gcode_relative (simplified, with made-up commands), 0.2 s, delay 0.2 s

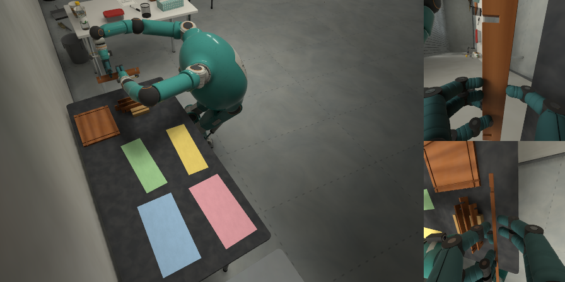R 587 18 143, -11 34 -93, 30 -88 -36, 11, tips 0 -15 145, 12 13 147, -12 14 147. L 530 4 129, 32 -88 -35, -11 33 -94, 33, tips 0 26 129, 12 -24 130, -12 -24 131. Base. Camera 201 1364 1136, -12 -61 -78, -99 13 4

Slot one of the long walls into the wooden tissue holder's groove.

T1 G91 G1 X-0.2 Y0.3 Z-0.3 A0.0 B0.0 C0.0 S0.0
T1 M100 (thumb) 0.0 3.2 -0.4
T1 M100 (index) 0.0 -3.5 0.4
T1 M100 (middle) 0.0 -3.2 0.3
T2 G91 G1 X0.0 Y0.0 Z0.0 A0.0 B0.0 C0.0 S18.6
